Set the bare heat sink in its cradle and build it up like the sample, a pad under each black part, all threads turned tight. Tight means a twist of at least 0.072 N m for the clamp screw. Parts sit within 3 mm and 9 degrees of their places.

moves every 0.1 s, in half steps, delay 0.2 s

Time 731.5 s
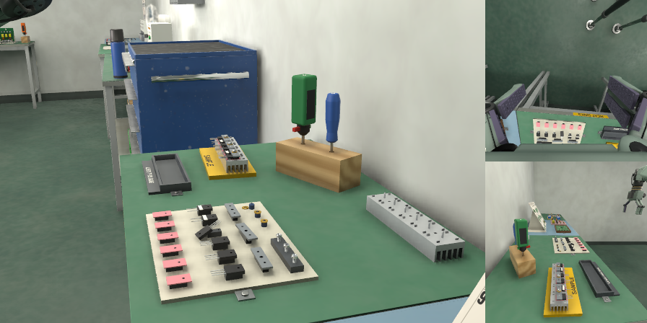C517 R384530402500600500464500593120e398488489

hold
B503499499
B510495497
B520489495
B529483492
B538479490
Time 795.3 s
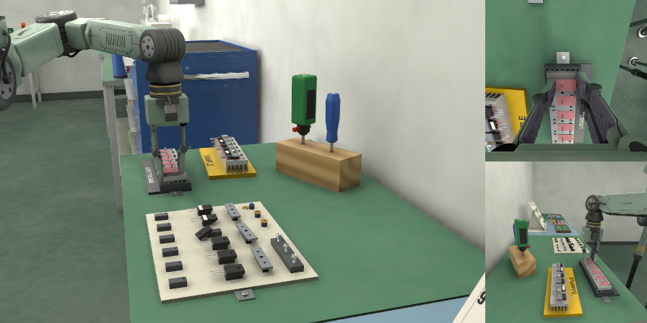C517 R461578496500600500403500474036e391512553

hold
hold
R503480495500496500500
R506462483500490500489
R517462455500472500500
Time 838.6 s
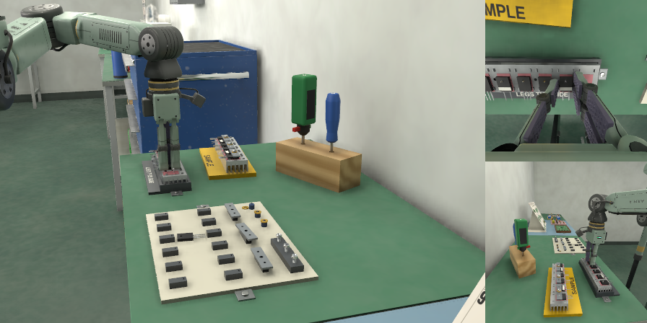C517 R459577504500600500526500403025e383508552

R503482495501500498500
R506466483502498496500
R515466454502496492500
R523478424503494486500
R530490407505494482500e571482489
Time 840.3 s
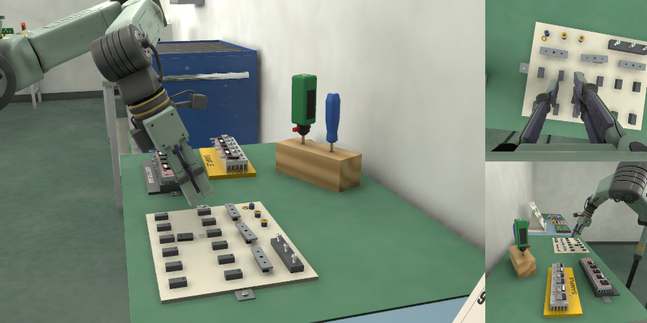C517 R481572438541591512539494408025e449501520

R503534486
R499522497
hold
hold
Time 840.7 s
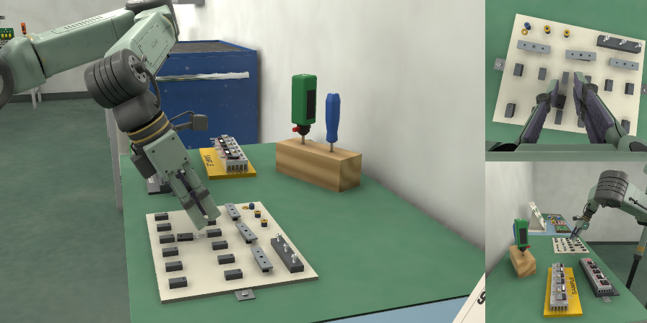C517 R482578434544589512540493409025e454504514

hold
R500480500502504501500
R500460500505510503500
R499460502512528506500
R497474501520546513500
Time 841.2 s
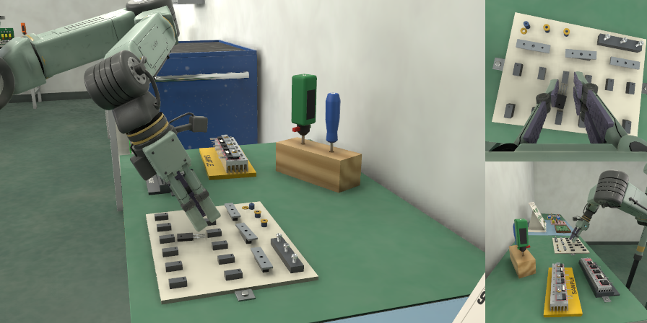C517 R482575433544589512538494408025e453502515

R496486500524556515500
R496496498524560515500
R496500500523562516500
R496500500521562515500
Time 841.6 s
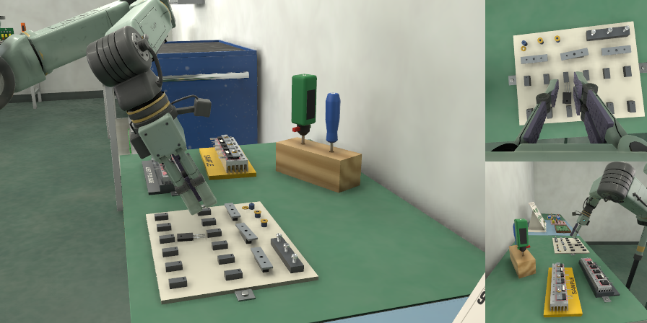C517 R482570433540591511504510401025e451498516

R496500500521564515500
R496500500521564515500
R496500500519562515500
R496500500518562514500
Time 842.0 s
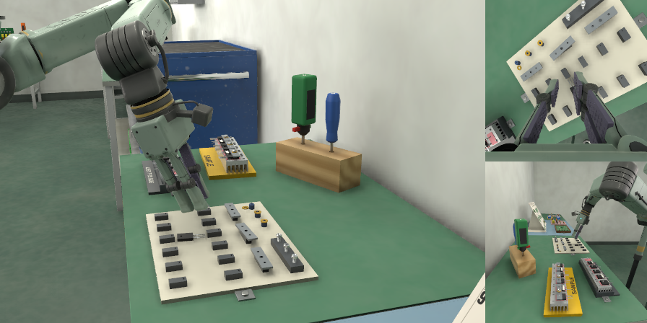C517 R481570433533594509457523412025e450498517

R496502500516564513500
R496502500516566513500
R496500500516566513500
R496500498513566514500
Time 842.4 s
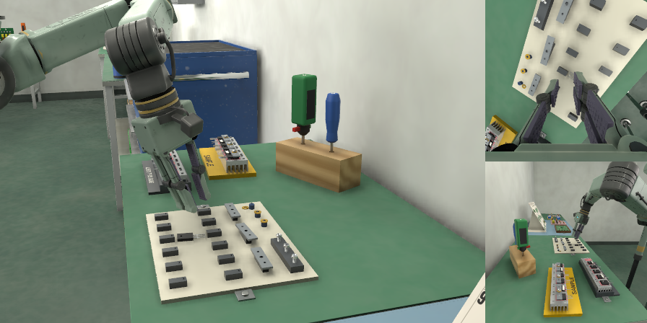C517 R480570433527596507421526445025e450499518

R496500500511566513500
R496500500511566513500
R496500500511566513500
R496500498510564512500e505520503
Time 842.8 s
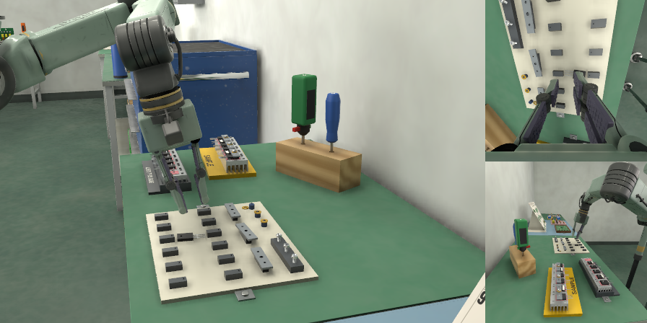C517 R479570433520598505403521492025e450501519

R496500500508566511500
R496500500508568511500
R496500500506566510500
R494502499505568512500
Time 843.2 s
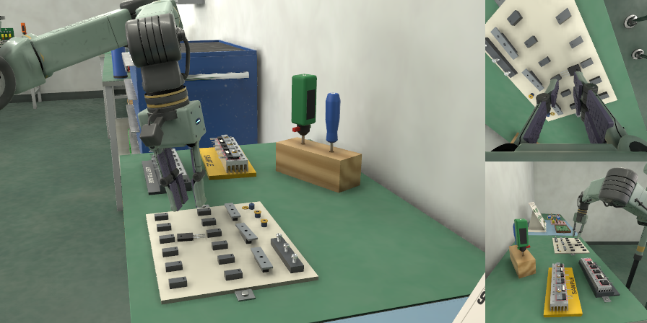C517 R478570433514599503409511540025e450505520

R496500500503566511500
R496500498503566511500
R496502500502568510500
R496506500500564509500
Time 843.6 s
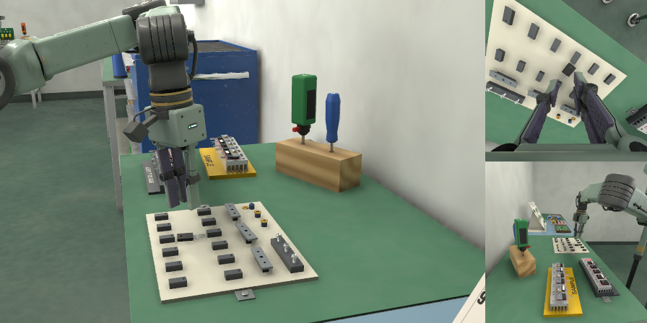C517 R477570433507600501438503579025e451508520

R496520500499554506500
R496534500500544504500
R498542499501526503500
R500538500501510503500
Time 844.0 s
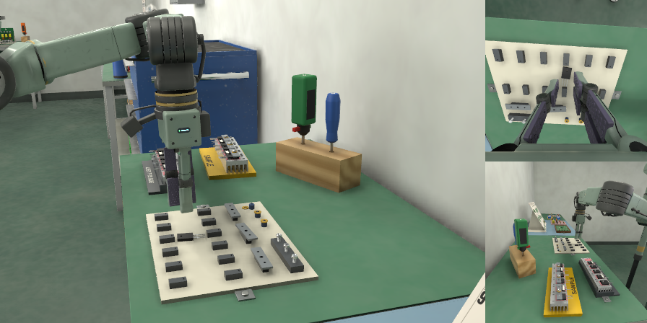C517 R476573433501600500478501598025e452514521

R500524500
hold
hold
hold
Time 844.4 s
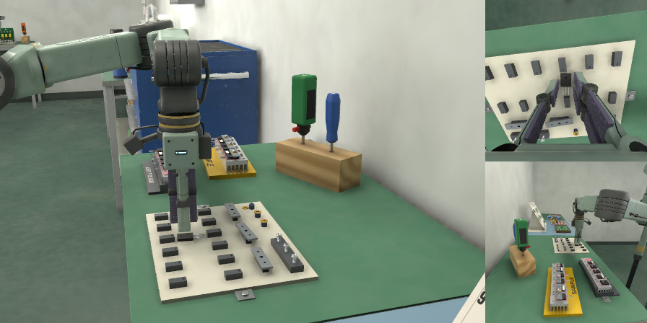C517 R476580433499600500486500599025e453517520

R500506500
R502512501499500497500
R500518500
R500518500500500500500
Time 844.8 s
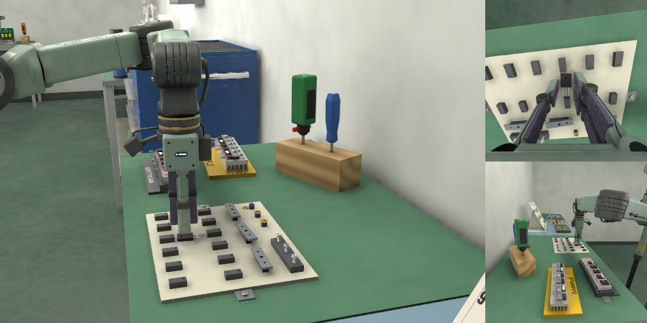C517 R476581433500600500486500599025e453517520

R500518500
R500514500
R500508500
hold
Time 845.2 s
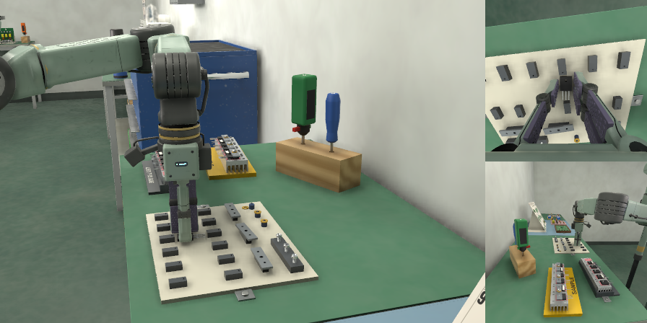C517 R476585433500600500486500599025e453519520

hold
R500500500500500500489
hold
hold
hold
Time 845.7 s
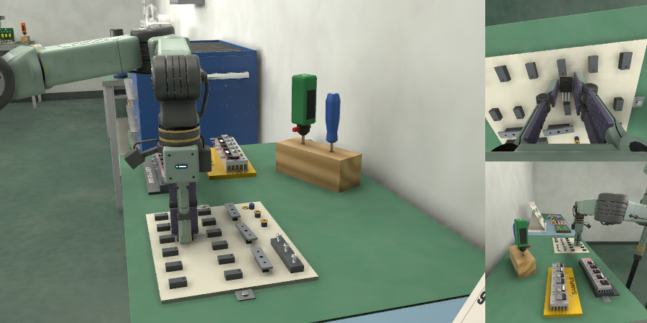C517 R476585433500600500486500599021e453519520

hold
R500500500500500500492
hold
hold
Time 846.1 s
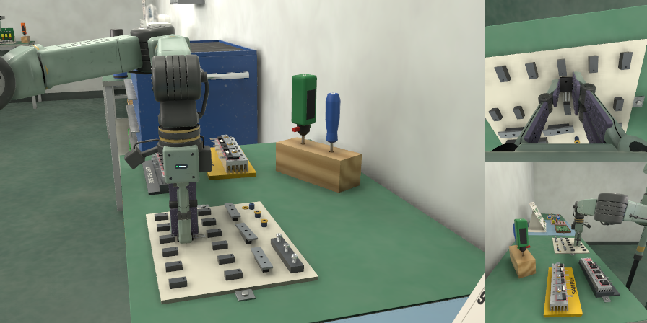C517 R476585433500600500486500599020e453519520

R500480500
R499456502500496500500
R498434512500482500500
R496432525500464500500
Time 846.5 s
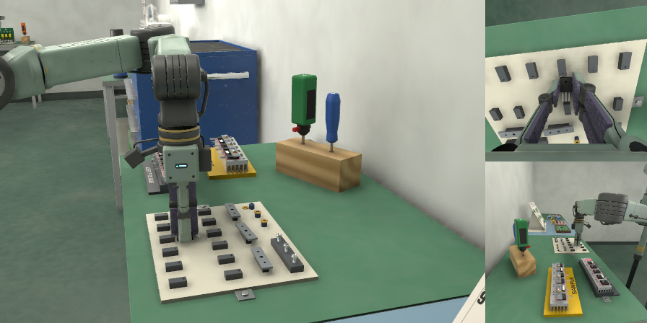C517 R476582433500600500486500599019e452517521

R492452537500448500500
R490480542499436502500
R490496546499432502500
R490500546502432501500e462490534
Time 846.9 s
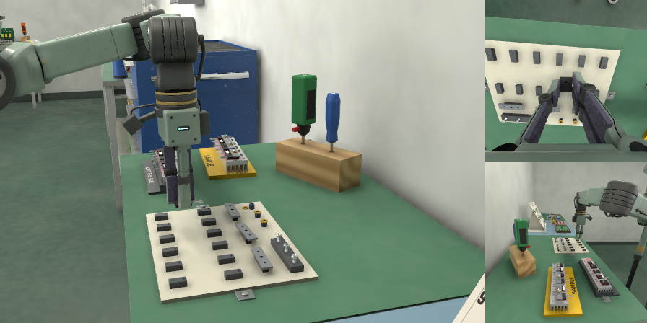C517 R474571439501600500457501590019e446510526

R490500546502434501500e463494533
R491500545500434500500e459490531
R491500545500432500500
R491500545500434500500
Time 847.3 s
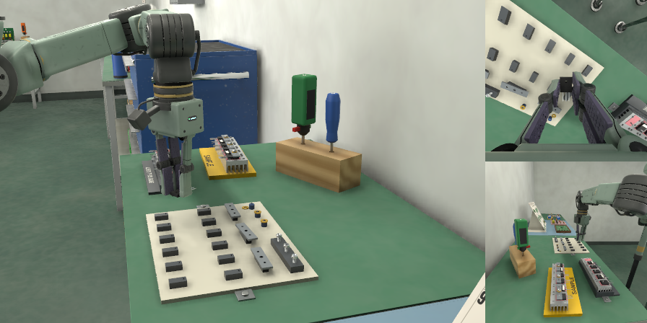C517 R472570449500600500419500558019e437508534

R490500546500432500500
R490500546500432500500
R490500546502432501500
R491500545501434503500
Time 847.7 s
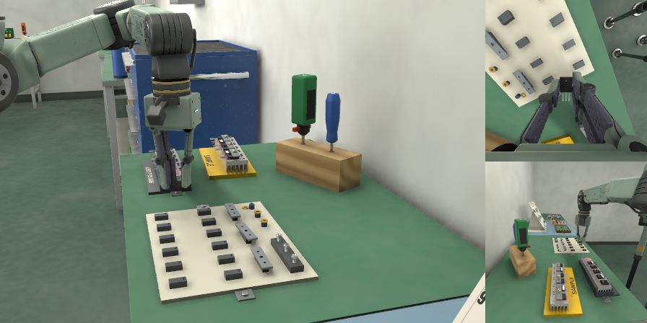C517 R470570459501600500401501511019e427505540

R491500545500432500500
R490500546500432500500
R489500548500432500500
R491500547500432500500
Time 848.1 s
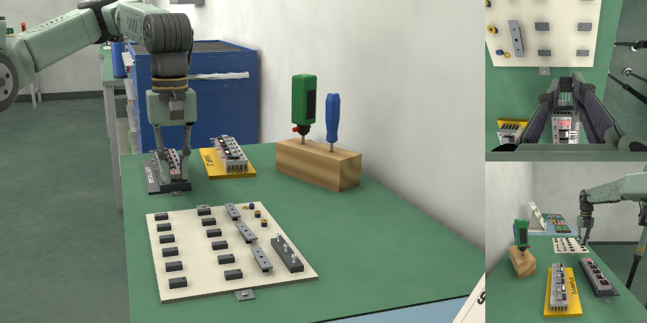C517 R468570468500600500407500462019e416502544

R491500545500432500500
R491500545502432501500
R491500545502434501500
R490500546500432500500e457510514
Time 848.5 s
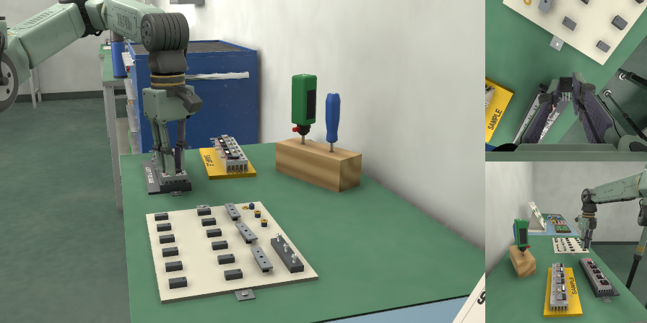C517 R465570478500600500438500422019e405498546

R490500546500434500500e458530521
R490500546500432500500e457516514
R491502543502436501500
R492504541502440501500
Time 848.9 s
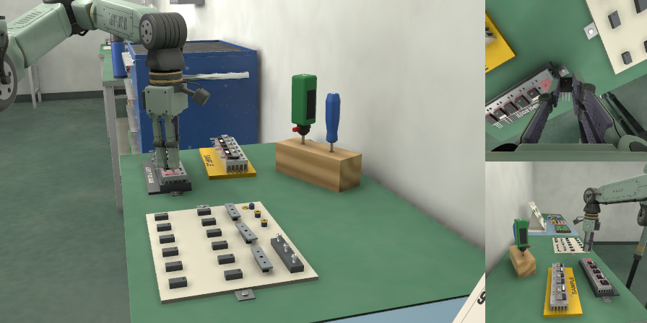C517 R463570488500600500483500401019e396500549

R493510530500456500500
R495512518500472500500
R498510508500486500500
hold
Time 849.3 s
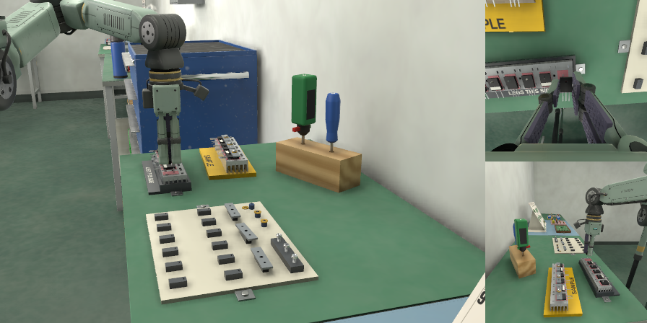C517 R461572496500600500522500402019e390499550

hold
hold
R500502500
R502506501
R502512501
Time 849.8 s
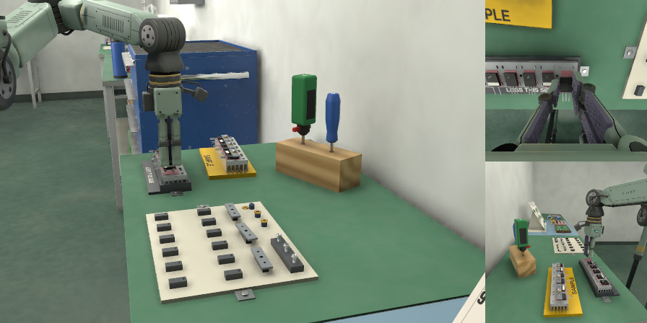C517 R461573496500600500525500403019e389499550

R500516500
R498516499
R501514498
R502510501
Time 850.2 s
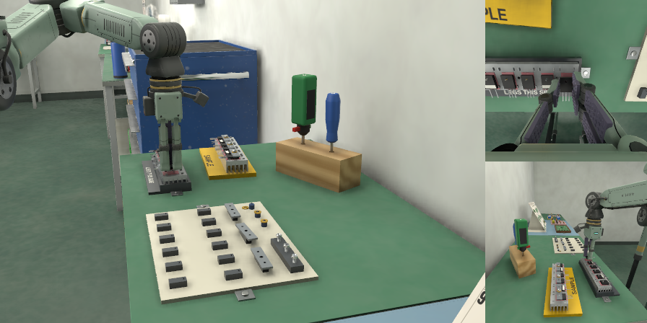C517 R461576496500600500525500403019e390500550

hold
R500500500
hold
R500500500500500500510
R500500500500500500505
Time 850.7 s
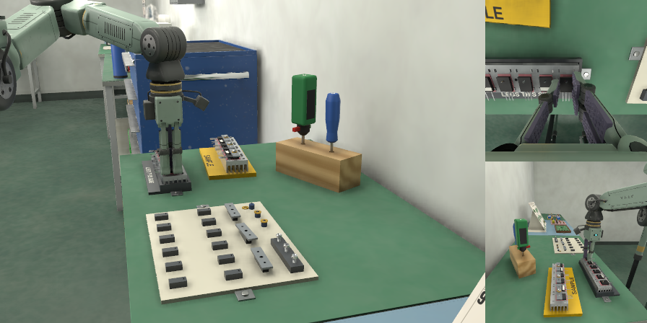C517 R461577496500600500525500403019e391501550

hold
hold
hold
hold
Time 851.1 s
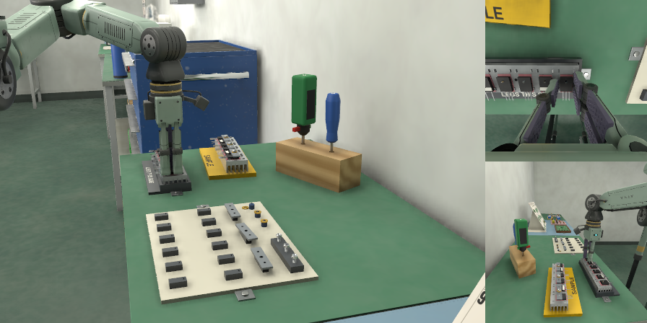C517 R461577496500600500525500403025e391501550

R505480496500506500500
R512462486500516500500
R527466465500536500500
R541480447500558500500
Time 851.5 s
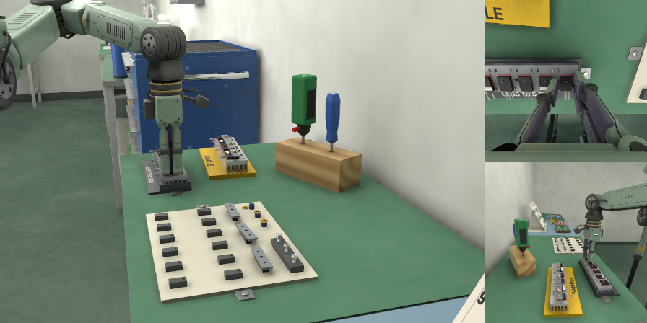C517 R462574496500600500522500402025e392499550

R550492438500568500500
R552498434498570499500
R552500434498570499500
R551500436500568500500
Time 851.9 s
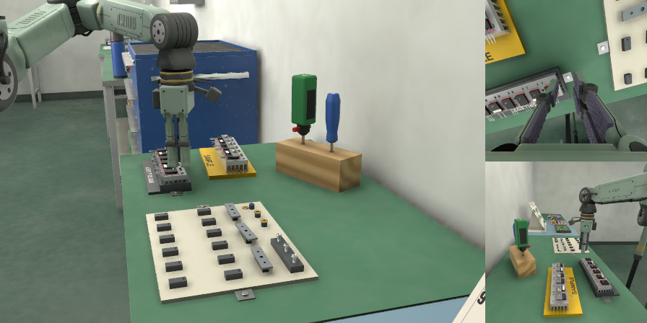C517 R471570484500600500480500402025e409501546

R552500434501572498500
R550500434499572497500
R550500434498570499500
R551504436498568499500
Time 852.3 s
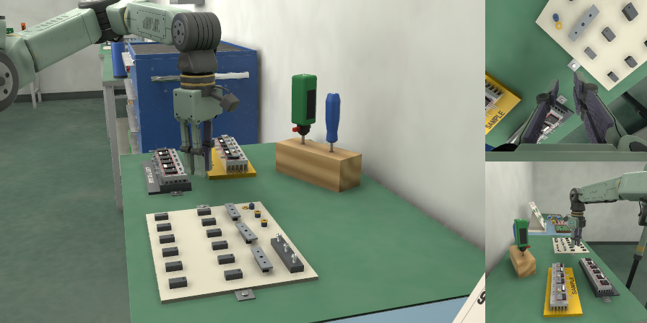C517 R482570471500600500434500425025e427504539

R545514442500564500500
R536524456501552498500
R524534472499532497500
R511536488498514499500
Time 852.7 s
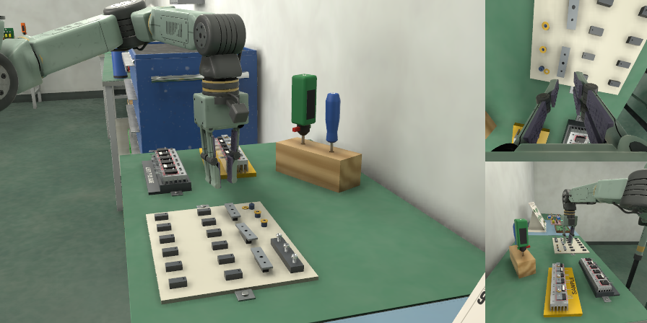C517 R492572458499600500406499465025e441509530

R502524496
hold
hold
hold
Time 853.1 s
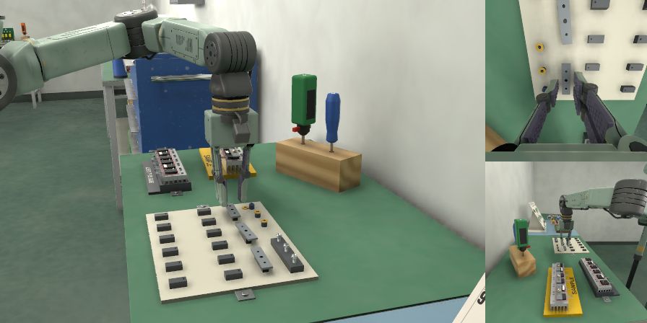C517 R495578455499600500403499475025e443512529

R499506502
R499512502
R500516500
R500518500
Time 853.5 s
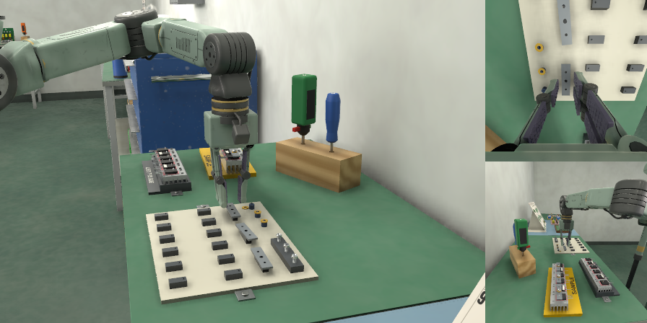C517 R495579455500600500403500475025e443512530

R500516500
R500514500
hold
hold
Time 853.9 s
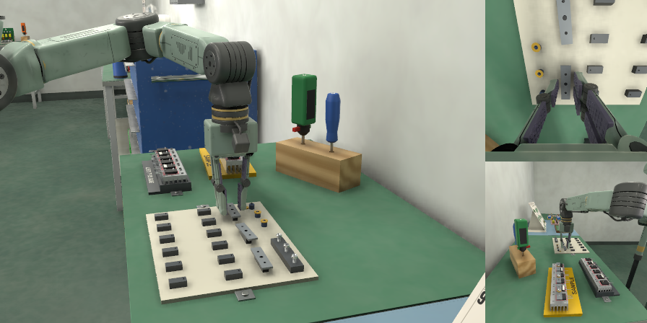C517 R495582455500600500403500475025e444514530

R500500500501500498485
hold
hold
hold
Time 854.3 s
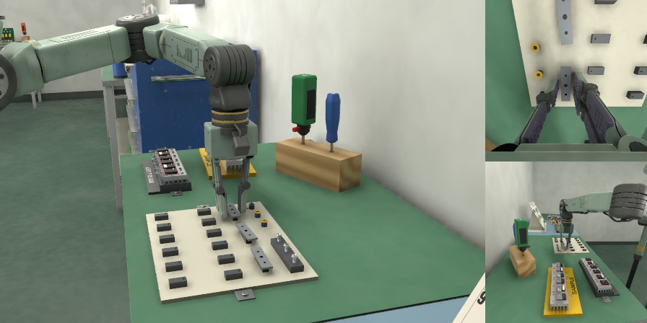C517 R495583455500600500403500475023e444514530

hold
hold
R500500500500500500493
hold
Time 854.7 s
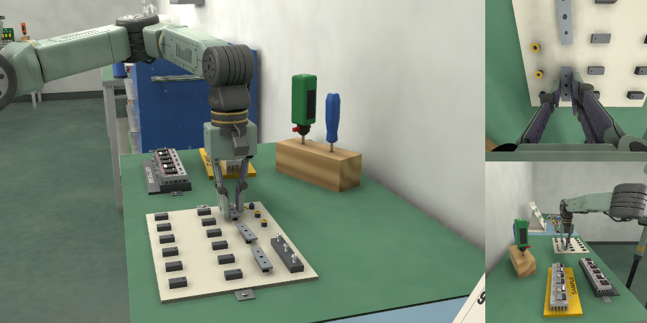C517 R495583455500600500403500475016e444514530

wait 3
R499478502
R497456505
R486442527
R473442552
R462462575e430490552
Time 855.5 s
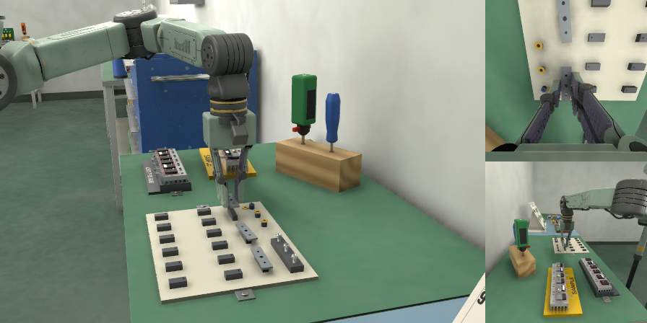C517 R493575457501600500403501475016e441510531

R457484588e418506559
R454498593
R451500596
R451500596
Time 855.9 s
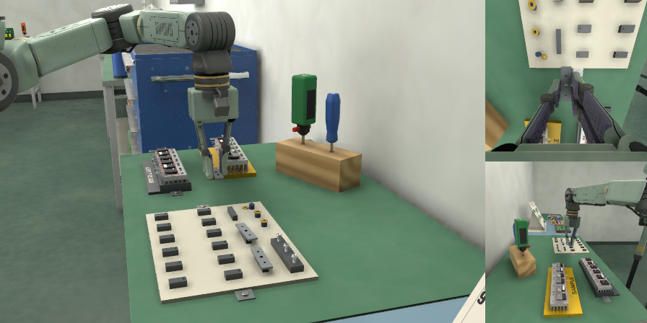C517 R484570475501600500403501475016e423509543

R452502592
R452502592
R451500594
R451500594
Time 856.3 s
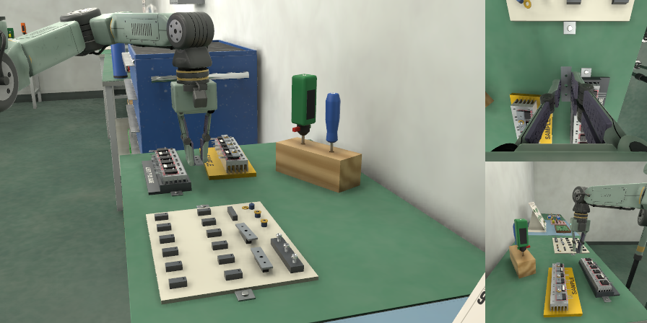C517 R473570495501600500403501475016e402511551

R452500592
R452500592
R454500593
R456502590
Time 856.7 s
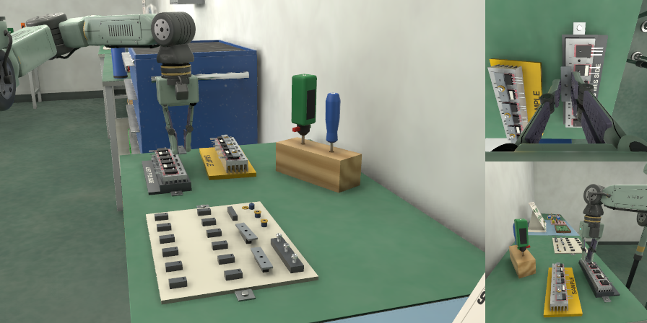C517 R463570515501600499403501475016e380514553

R458506582
R470514559
R483520534
R494514512
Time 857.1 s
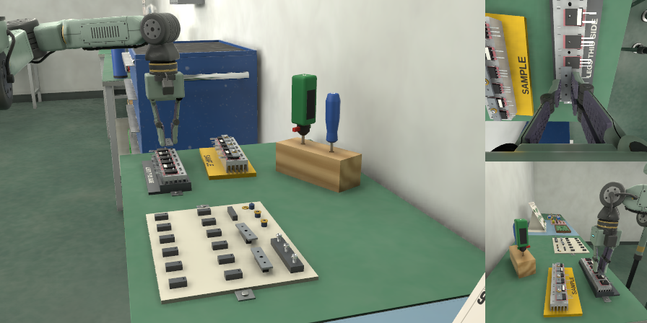C517 R454572532501600499403500475016e366517552

hold
R500500500
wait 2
R500502500
R500506500
R500514500
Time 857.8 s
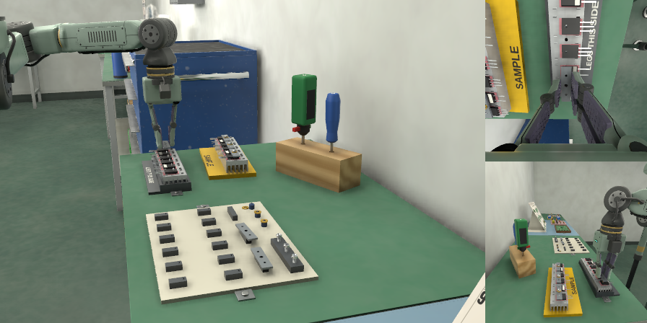C517 R453574534500600500403500475016e364518552

R500516500
R501510498
hold
R500500500
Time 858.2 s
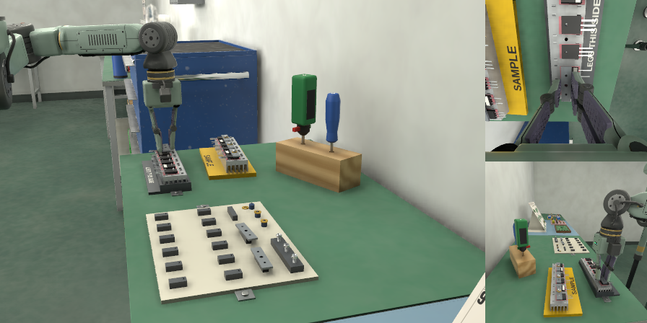C517 R453576534500600500403500475016e364519552

hold
R500500500500500500510
R500500500500500500505
hold
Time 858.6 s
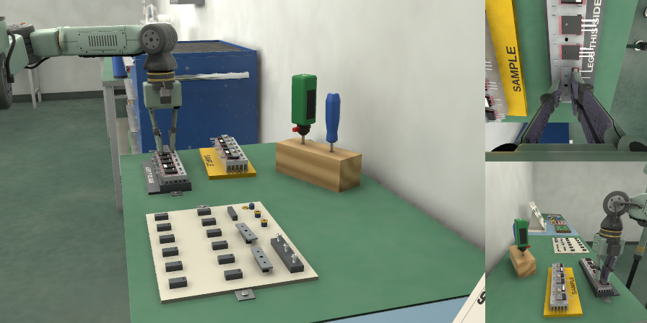C517 R453576534500600500403500475017e364519552

hold
hold
hold
R504482493
R510468480500500500503
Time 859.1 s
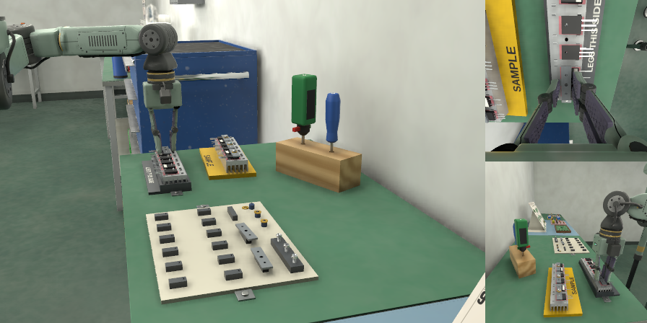C517 R453576534500600500403500475021e364519552

R523470451500498500500
R535482424
R542492409500498500500
R544498406500496500500
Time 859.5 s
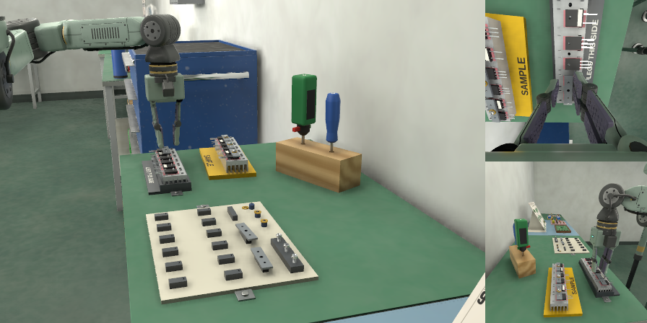C517 R458571524500600500403500474024e372515553

R542500405
R542500405497498501500
R544500401497498501500
R545500404500496500500
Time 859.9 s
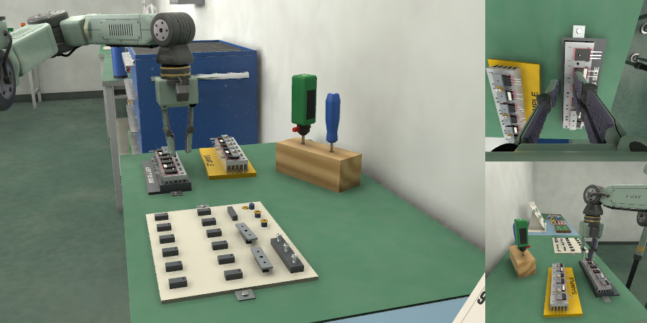C517 R467571503500600500404500472024e392511553

R544500406e599494474
R545500404498498499500
R545500404498498499500
R544500406498496499500
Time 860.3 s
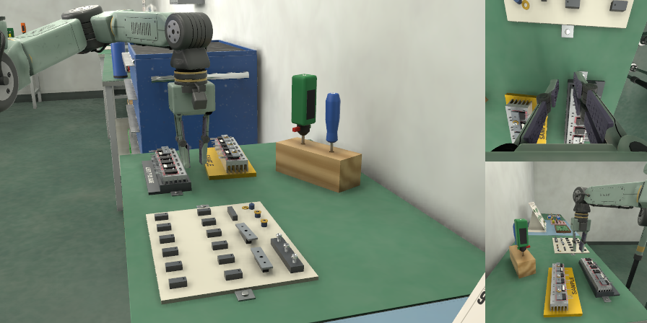C517 R477571483499600500405499470024e414509547

R543500403
R542500405500498500500
R543500403501496498500
R545500404
